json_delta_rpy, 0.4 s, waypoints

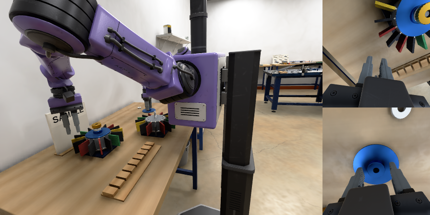R 528 -376 877, 0 0 -100, 19 -98 0, 58. L 429 331 1017, 0 0 -100, -60 -80 0, 19. Base. Camera -92 664 1231, 42 -86 -29, -90 -42 -7

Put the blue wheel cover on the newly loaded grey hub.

{"right": {"position": {"x": 0.2, "y": -0.1, "z": -6.9}}}
